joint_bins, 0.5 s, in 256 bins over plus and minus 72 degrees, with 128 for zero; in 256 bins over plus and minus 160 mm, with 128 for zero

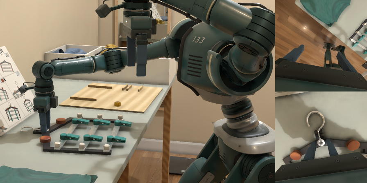R joints 71 25 -69 60 69 -92 48, 590 -201 25, 0 0 -100, -29 -96 0, 36. L joints 145 63 -115 104 -61 109 -140, 371 330 346, 0 0 -100, 0 -100 0, 110. Torso joints 346. Base. Camera 585 1377 556, -20 -95 -25, -98 20 2

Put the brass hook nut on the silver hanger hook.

131 139 131 145 132 119 128 95 128 128 128 128 128 128 128 255 128 128 128 128
